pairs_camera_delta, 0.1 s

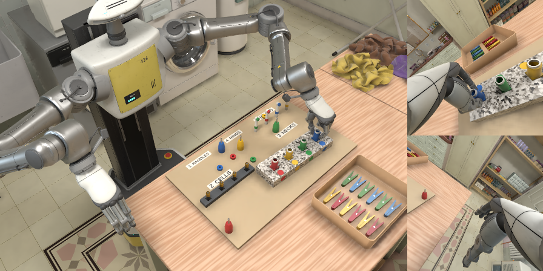R -228 194 968, 6 68 73, 64 53 -55, 104, tips 9 -10 133, 25 112 135, 7 113 135, -11 113 131. L 413 -8 1340, 8 68 73, -71 -48 52, 8, tips 16 -34 134, 17 -68 135, 7 -49 68, -11 -47 60. Base. Camera 1076, -6 -68 -73

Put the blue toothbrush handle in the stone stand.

R: position x=+0 y=+0 z=+0 | L: position x=+1 y=+0 z=+1 rotation rx=+0.1 ry=+0.3 rz=+0.4 grip=+1 thumb thumb_x=+0 thumb_y=+1 thumb_z=+0 index index_x=+0 index_y=-1 index_z=+0 middle middle_x=+0 middle_y=+0 middle_z=+0 ring ring_x=+0 ring_y=+0 ring_z=+0 | base forward=+0 left=+0 turn_left=+0.0
